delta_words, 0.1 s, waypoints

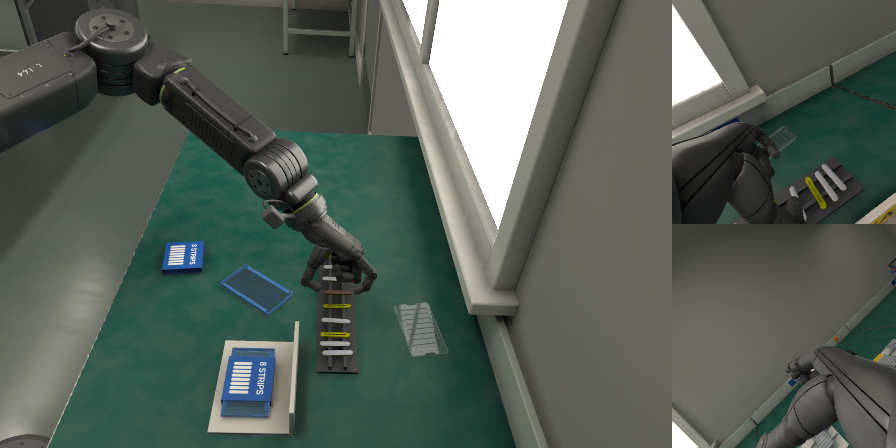R -419 308 12, 71 10 70, 71 -8 -70, 81, tips 13 -10 103, 18 89 104, 3 90 105, -11 90 102, -24 88 86. L 30 549 551, -1 94 -34, -100 0 5, 30, tips 13 -10 91, 13 -69 91, 5 -36 62, -8 -33 55, -18 -32 50. Base. Camera 630, 3 61 79, 100 -5 0

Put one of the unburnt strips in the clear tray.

R right 0 tipaway 0 L down 14 away 1 tipaway 0 close 1t500500500i500500500m500500501r500500500l500500500 B499500500
